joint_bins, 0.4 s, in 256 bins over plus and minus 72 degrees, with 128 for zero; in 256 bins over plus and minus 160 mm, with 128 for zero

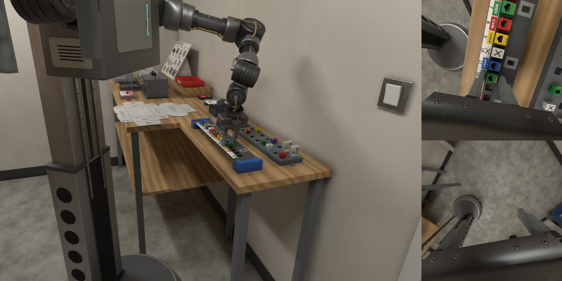R joints 4 131 -8 114 -68 36 116, 329 -560 447, 0 0 -100, 0 -100 0, 110. L joints 80 23 -120 108 -71 -13 121, 388 230 52, -12 17 -98, 82 58 0, 32. Torso joints 917. Base. Camera 558 -823 479, -21 91 -37, 97 24 3

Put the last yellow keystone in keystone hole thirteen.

128 128 128 128 128 128 128 255 134 130 127 134 127 130 123 75 127 128 128 128
